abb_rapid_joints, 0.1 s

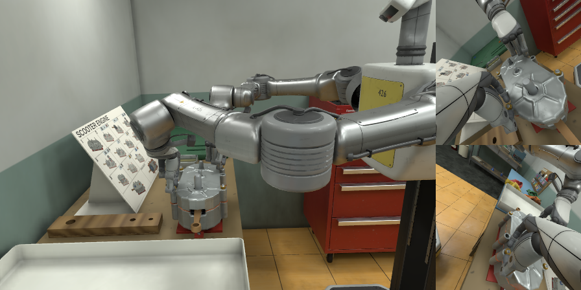R joints 69 58 -63 124 85 -56 2, 555 -73 892, 0 -2 -100, 23 97 -2, 9, tips 17 33 122, 18 69 124, 7 47 80, -11 44 71. L joints 78 46 -65 87 109 -64 -39, 685 76 893, 0 2 -100, 2 100 2, 9, tips 17 -32 123, 18 -69 124, 6 -47 80, -10 -43 71. Torso joints 613. Base. Camera 546 822 1243, 2 -96 -30, -100 -1 -4
T_ROB_R: MoveAbsJ [68.7,58.0,-63.2,124.0,84.7,-56.1,2.5], vmax, fine, tool0;
T_ROB_R: g_MoveTo 9.0;
T_ROB_R: Set_thumb [16.8,33.0,121.8];
T_ROB_R: Set_index [18.2,69.2,123.7];
T_ROB_R: Set_middle [6.8,47.2,79.8];
T_ROB_R: Set_ring [-10.8,43.6,71.1];
T_ROB_L: MoveAbsJ [77.8,45.9,-65.4,87.2,109.4,-64.2,-39.4], vmax, fine, tool0;
T_ROB_L: g_MoveTo 9.2;
T_ROB_L: Set_thumb [16.7,-32.4,122.5];
T_ROB_L: Set_index [18.0,-68.6,123.8];
T_ROB_L: Set_middle [6.4,-47.0,79.7];
T_ROB_L: Set_ring [-10.4,-43.0,71.3];
Set_torso [613.3];
Set_base [0.0,0.0,0.0];

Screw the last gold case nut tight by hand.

T_ROB_R: MoveAbsJ [70.9,54.2,-60.5,113.8,106.3,-63.9,-32.0], vmax, fine, tool0;
T_ROB_R: Set_thumb [16.6,33.6,121.6];
T_ROB_R: Set_index [17.8,68.4,123.5];
T_ROB_R: Set_middle [6.8,47.3,80.1];
T_ROB_R: Set_ring [-10.8,43.6,71.2];
T_ROB_L: MoveAbsJ [78.8,51.9,-73.1,100.7,90.5,-49.3,-2.0], vmax, fine, tool0;
T_ROB_L: g_MoveTo 9.1;
T_ROB_L: Set_thumb [16.9,-32.4,122.6];
T_ROB_L: Set_index [17.6,-68.3,123.7];
T_ROB_L: Set_middle [6.2,-47.2,80.0];
T_ROB_L: Set_ring [-10.4,-43.0,71.4];
Set_base [0.2,0.0,0.0];
